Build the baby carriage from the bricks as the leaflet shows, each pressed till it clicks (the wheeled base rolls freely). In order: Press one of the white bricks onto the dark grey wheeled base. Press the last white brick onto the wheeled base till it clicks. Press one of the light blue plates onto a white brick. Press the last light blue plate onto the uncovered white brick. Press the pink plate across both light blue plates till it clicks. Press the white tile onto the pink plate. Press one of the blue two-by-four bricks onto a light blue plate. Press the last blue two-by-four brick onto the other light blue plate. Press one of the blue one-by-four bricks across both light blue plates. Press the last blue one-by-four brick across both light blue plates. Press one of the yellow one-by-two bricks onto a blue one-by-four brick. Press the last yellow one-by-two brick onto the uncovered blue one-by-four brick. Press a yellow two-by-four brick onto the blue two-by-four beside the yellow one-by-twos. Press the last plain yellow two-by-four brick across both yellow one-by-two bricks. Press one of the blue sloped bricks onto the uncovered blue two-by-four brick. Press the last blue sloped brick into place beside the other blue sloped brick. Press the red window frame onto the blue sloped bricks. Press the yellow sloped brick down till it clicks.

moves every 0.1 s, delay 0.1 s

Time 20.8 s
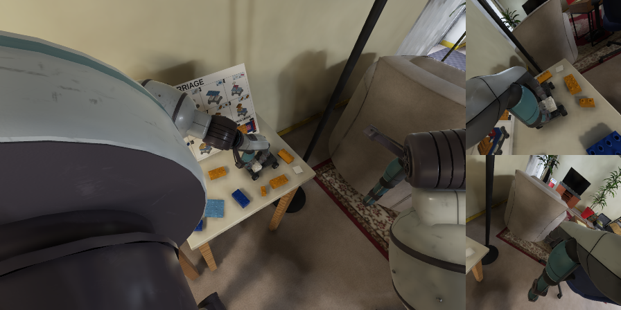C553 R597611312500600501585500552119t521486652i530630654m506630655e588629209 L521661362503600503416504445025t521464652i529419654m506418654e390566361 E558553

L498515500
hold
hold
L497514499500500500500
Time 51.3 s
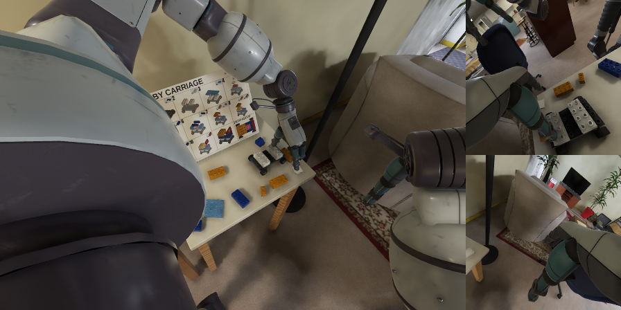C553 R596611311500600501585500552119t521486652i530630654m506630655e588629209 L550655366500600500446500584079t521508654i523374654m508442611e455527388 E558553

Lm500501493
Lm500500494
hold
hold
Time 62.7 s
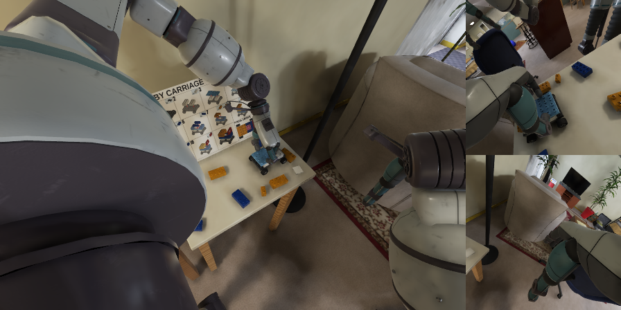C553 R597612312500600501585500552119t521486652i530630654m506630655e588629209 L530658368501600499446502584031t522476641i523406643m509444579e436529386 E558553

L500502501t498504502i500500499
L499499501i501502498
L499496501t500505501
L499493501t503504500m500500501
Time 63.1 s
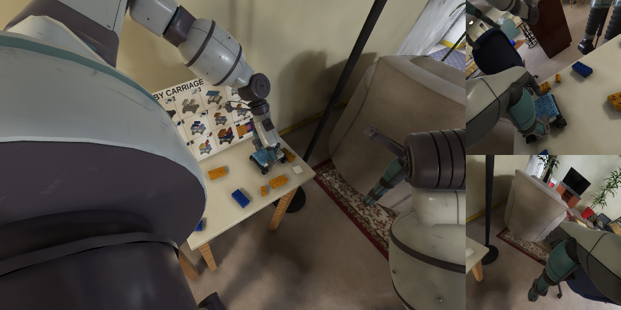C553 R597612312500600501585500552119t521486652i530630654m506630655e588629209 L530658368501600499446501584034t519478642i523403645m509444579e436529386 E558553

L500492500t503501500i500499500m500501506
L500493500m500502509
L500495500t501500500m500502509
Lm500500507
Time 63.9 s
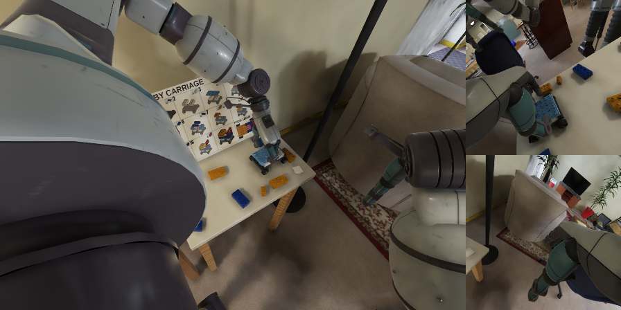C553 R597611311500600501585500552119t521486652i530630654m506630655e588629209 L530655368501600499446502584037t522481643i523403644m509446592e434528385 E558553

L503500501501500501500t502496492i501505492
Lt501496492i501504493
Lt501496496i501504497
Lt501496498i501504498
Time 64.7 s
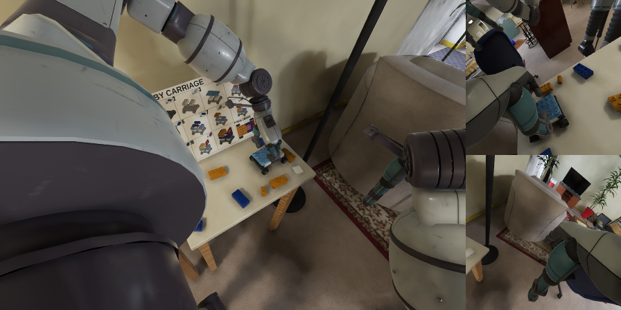C553 R597611311500600501585500552119t521486652i530630654m506630655e588629209 L531655368500600500446500584024t524473633i525412635m509446593e435528386 E558553

Lt500496500i500505500
Lt500496500i500505500
Lt500497500i500505500
Lt500497500i500505500
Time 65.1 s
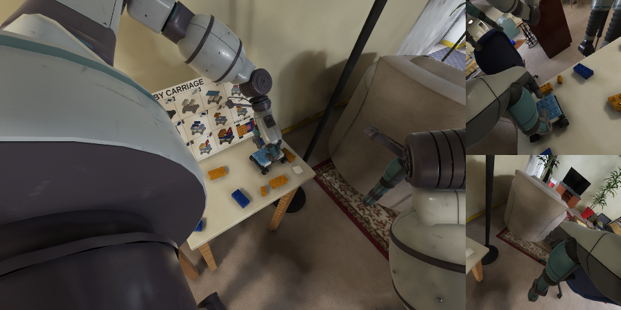C553 R597611311500600501585500552119t521486652i530630654m506630655e588629209 L531655368500600500446500584017t524469633i526418635m509446593e435528386 E558553

Lt500497500i501505500
Lt500497500i501505500
Lt500496500i501505500
Lt500496500i500505500
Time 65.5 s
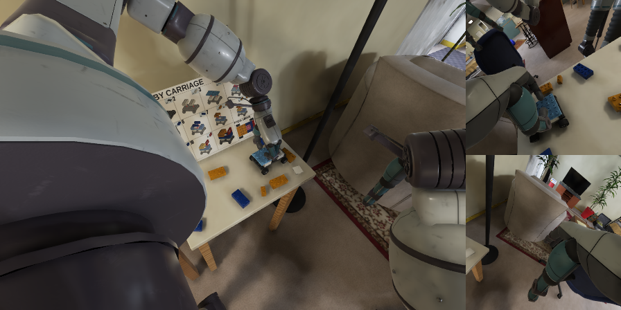C553 R597611311500600501585500552119t521486652i530630654m506630655e588629209 L531655368500600500446500584010t524465633i527424635m509446593e435528386 E558553

Lt500496500i500505500
Lt500496500i500505500
Lt500496500i501505500
Lt500496500i501505500
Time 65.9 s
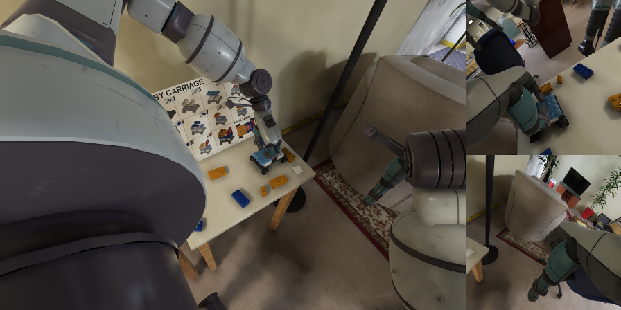C553 R597611311500600501585500552119t521486652i530630654m506630655e588629209 L531655368500600500446500584002t524460633i527430635m509446593e435528386 E558553

Lt500495500
Lt500495500
L502501501t500495500
L503502503501500500500t500495500
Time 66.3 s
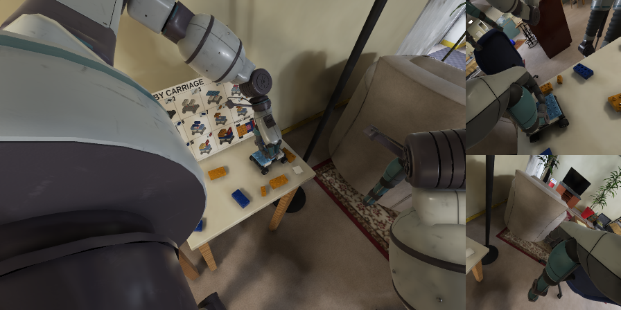C553 R597611311500600501585500552119t521486652i530630654m506630655e588629209 L531655368500600500446500584000t524455634i528435635m509446593e435528386 E558553

L502505502t500495500
L501508501t500499499i500502499
L500508500t500498498m500500497
L500506501m500500496
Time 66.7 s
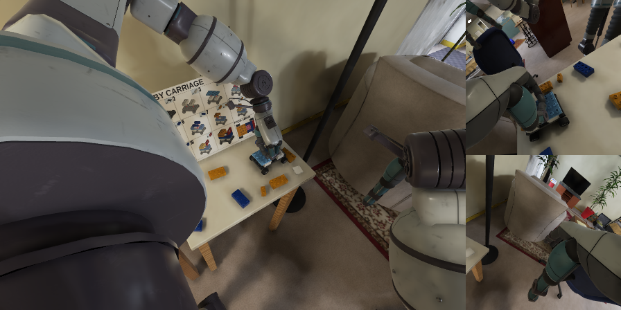C553 R597612311500600501585500552119t521486652i530630654m506630655e588629209 L531657369500600500446500584000t524451634i528434636m509446593e437528386 E558553

L500505500m500500496
L500505500m500500497
L501505500m500500497
L500507500
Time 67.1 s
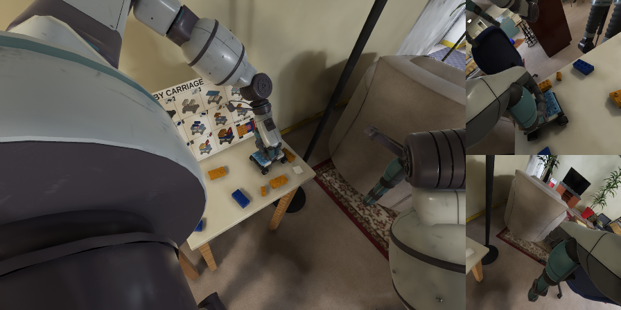C553 R597611311500600501585500552119t521486652i530630654m506630655e588629209 L531659369500600500446500584000t524452633i528435635m509446588e439529386 E558553

L499511500
L499513500t501498499
L498514501t501496499i500503500
L498515502t501491497i501507498m500499499
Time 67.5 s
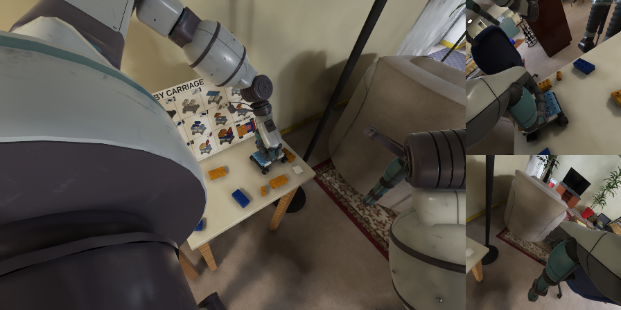C553 R597612312500600501585499552119t521486652i530630654m506630655e588629209 L532660369500600500446500584000t524452632i528437633m509446586e440530387 E558553

L497516502t502486494i502511495m500499497
Lm500500496
Li502510496m500500496
L497515502m500500496
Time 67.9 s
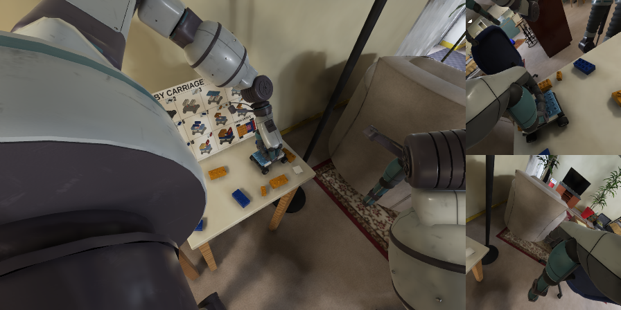C553 R597612312500600501585500552119t521486652i530630654m506630655e589629209 L532661369500600500446500584000t524452631i529437632m509445583e441530388 E558553

Lm500499497
hold
L497517502
L497518502
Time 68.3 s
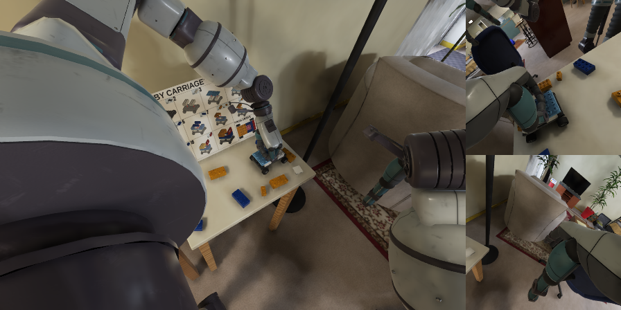C553 R597612312500600501585500552119t521486652i530630654m506630655e589629209 L532661369500600499446501584000t524452631i528437632m509445579e441530388 E558553

hold
hold
hold
hold
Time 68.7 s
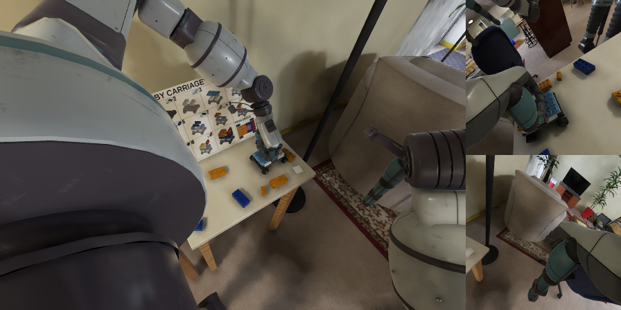C553 R597612312500600501585499552119t521486652i530630654m506630655e589629209 L533661369500600499446501584000t524452631i529437632m509444579e441530388 E558553

hold
L497514502
L497510502
L497506502
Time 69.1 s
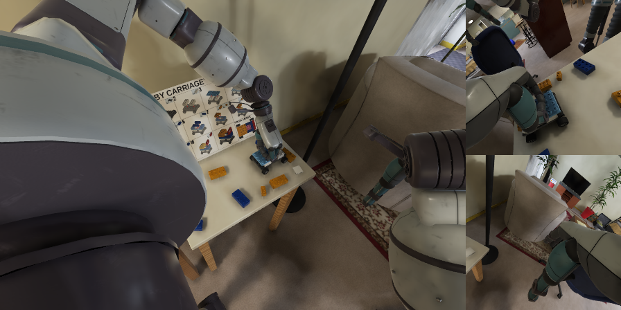C553 R597612312500600501585500552119t521486652i530630654m506630655e589629209 L532661369500600499446501584000t524452631i528437632m509444579e441530388 E558553

L498503502
L498503501i502511495
hold
hold
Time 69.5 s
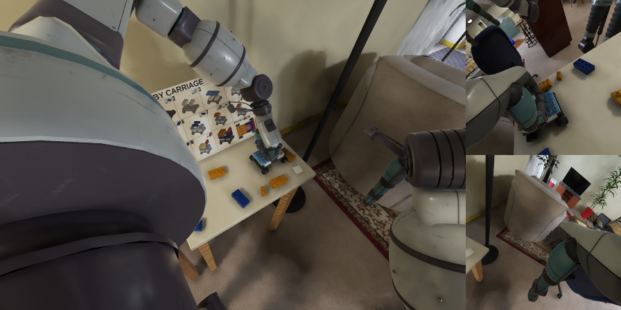C553 R597611311500600501585500552119t521486652i530630654m506630655e588629209 L532660369500600500446500584000t524450632i528437634m509444579e439529387 E558553

hold
hold
L496503499
L492503497t501492496i501507497m500499497
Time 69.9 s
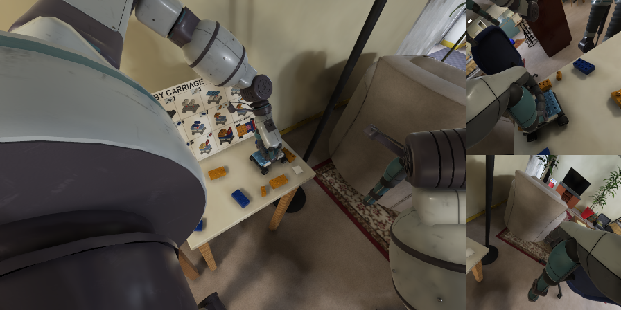C553 R597611312500600501585499552119t521486652i530630654m506630655e588629209 L532660369500600500446500584000t524450632i529437634m509444579e439530387 E558553

L487504494t501496498i501503499
L483504491t500501500i500499501m500499497
L482504489i499498501m500501502
L482504489t501496497i500503498m500502506
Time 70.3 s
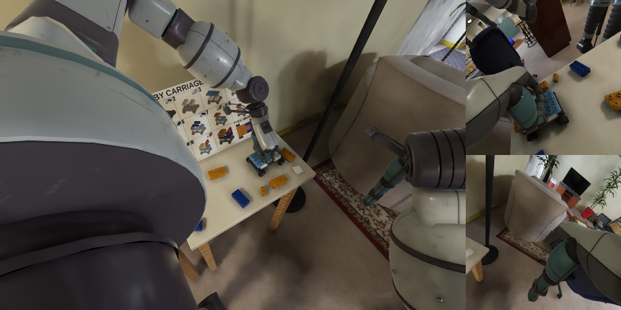C553 R597611312500600501585500552119t521486652i530630654m506630655e588629209 L528660366500600500446500584000t524451632i529436634m509443576e434530386 E558553

L486504492t502489495i501508496
L490503494t502487494i502510495m500500502
Lm500499499
L497503499i502510495m500499498
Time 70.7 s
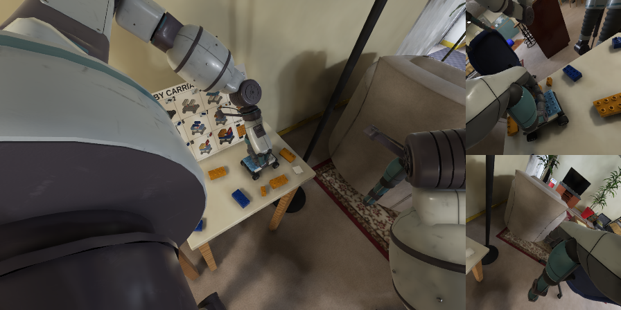C553 R597611312500600501585500552119t521486652i530630654m506630655e588629209 L522660363500600501446500584000t523451632i528437633m509445582e428531384 E558553

hold
Lt503488494i502511494m500500498
Lm500500499
hold
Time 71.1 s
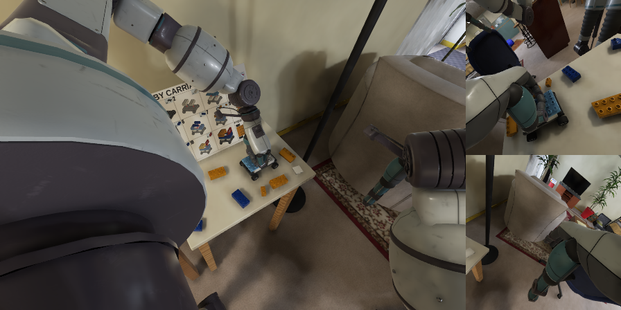C553 R597611312500600501585500552119t521486652i530630654m506630655e588629209 L522660362500600500446500584000t523450632i529437633m509444579e427531384 E558553

Li501510495
Lt502493496i501506497m500499497
Lt501498499i500502500
Lt500502500i499498501
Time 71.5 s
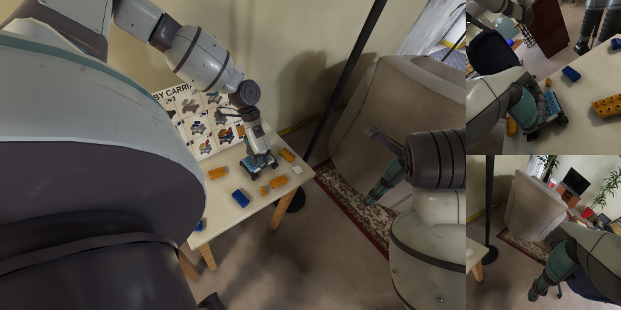C553 R597611312500600501585500552119t521486652i530630654m506630655e588629209 L522660362500600500446500584000t524450632i529437633m509444578e427531384 E558553

Lt501499499i499501500m500501503
Lt502492496i501506497m500501505
Lt503487494i502510495m500501504
Lm500500501
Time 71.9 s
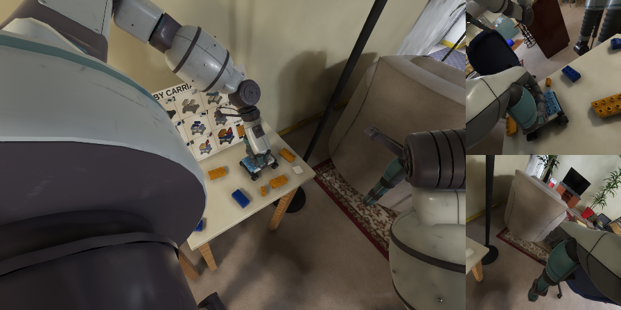C553 R597611312500600501585500552119t521486652i530630654m506630655e588629209 L522660362500600500446500584000t524452632i529437633m509444579e427531384 E558553

Lm500500499
hold
Lt503488494i502510495m500500499
Lt503489495i502509496m500500501
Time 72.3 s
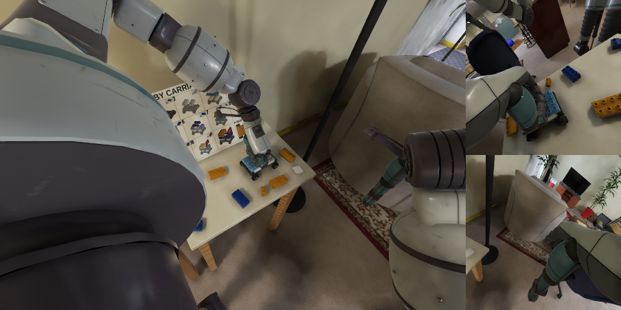C553 R597611312500600501585500552119t521486652i530630654m506630655e588629209 L522660362500600500446500584000t523451632i528437633m509444580e427531384 E558553

L499501500t502495498i501502499m500501505
L499498500t501502501i499494502m499499509
L500496500t501505501i499491502m499501512
L500495500
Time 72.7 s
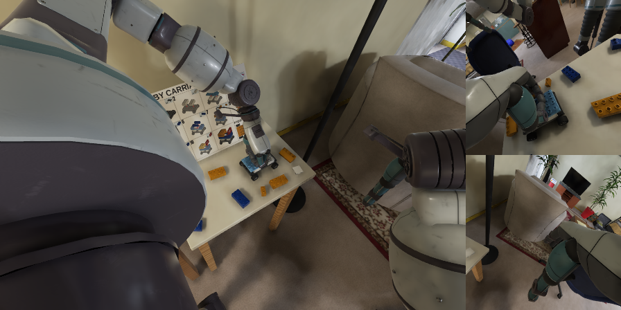C553 R597611311500600501585500552119t521486652i530630654m506630655e588629209 L521660362500600500446500584000t523451632i529435634m509445584e426532383 E558553

L500495500
Li499498500
L500499500
hold
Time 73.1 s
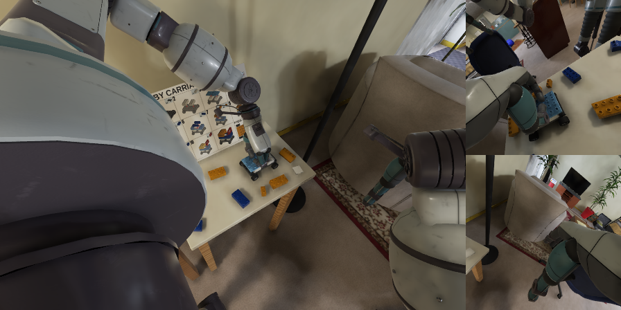C553 R597611312500600501585500552119t521486652i530630654m506630655e588629209 L521658362500600501446500584000t524456633i527428635m508446593e425531383 E558553

hold
Lt500499500e503496501
Le510490503
Le515483504
Le518481504
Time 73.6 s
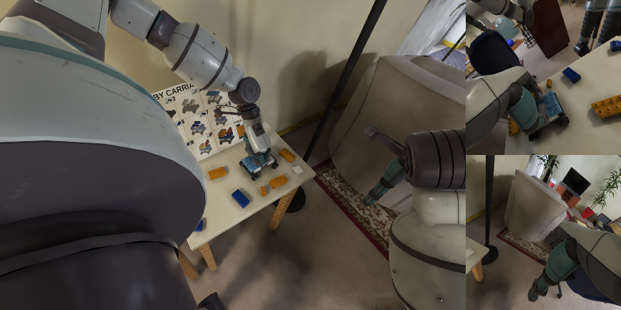C553 R597611311500600501585500552119t521486652i530630654m506630655e588629209 L521658362500600500446500584000t524456633i527427635m508446593e427529383 E558553

Le521479505
Le524479504
Re500501500 Le524478503
Le525480502
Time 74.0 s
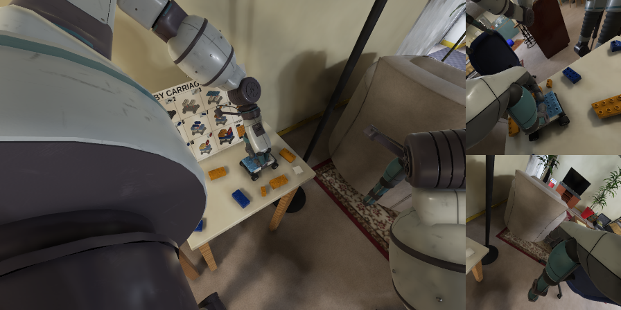C553 R597612312500600501585500552119t521486652i530630654m506630655e588629208 L522659362500600500446500584000t524455633i527427635m508446593e435522385 E558553

hold
hold
hold
hold
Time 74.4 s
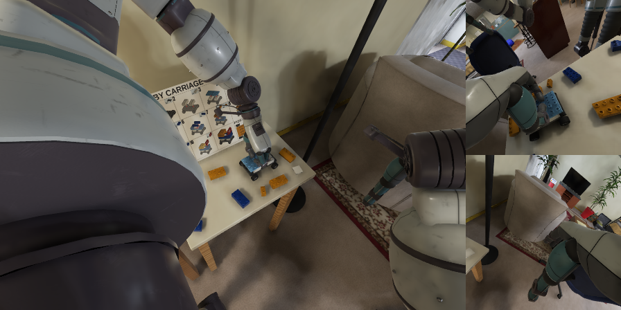C553 R597611312500600501585500552119t521486652i530630654m506630655e588629209 L521658362500600501446500584000t524455633i527427635m508446593e440516385 E558553

hold
L499492501t500502500i500498500
L497483502500499500500t500505500i500495500e480496495
L495478504500497499500t500509500i499492500e467499492
